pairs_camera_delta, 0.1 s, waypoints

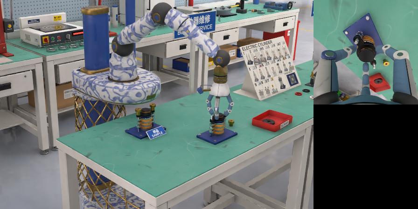R 273 41 1998, -1 94 35, 29 -33 90, 55, tips 0 -35 146, 31 18 146, -31 18 146. Base. Camera 848, 1 -94 -35

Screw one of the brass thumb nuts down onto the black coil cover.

position x=+0 y=-4 z=-2 rotation rx=+0.4 ry=+0.0 rz=-0.1 grip=+1 thumb thumb_x=+0 thumb_y=+0 thumb_z=+0 index index_x=+0 index_y=+0 index_z=+0 middle middle_x=+0 middle_y=+0 middle_z=+0 | base forward=+0 left=+0 turn_left=+0.0
